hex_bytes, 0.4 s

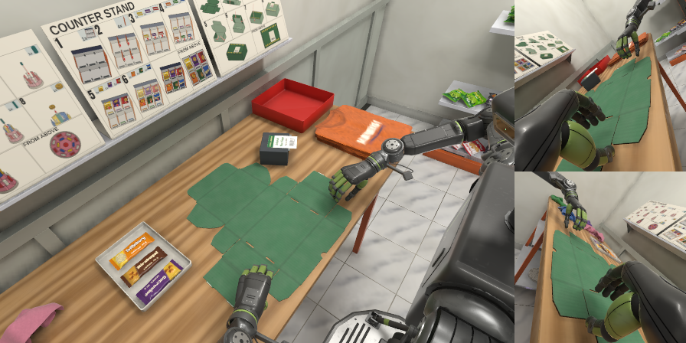R 240 771 649, -44 87 -20, -79 -49 -37, 40, tips 15 20 124, 21 74 126, 4 74 126, -12 75 122, -28 77 109. L -23 768 347, 13 87 47, -23 49 -84, 40, tips 15 -19 124, 21 -74 125, 4 -74 125, -12 -75 122, -28 -77 109. Base. Camera 816, -4 70 72, 100 6 0

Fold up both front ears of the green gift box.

7F47868F47EC7F77F99608008008008008008008008008008008008008008008007EE861908800809801958800800800800800800800800800800800800800800800800800800
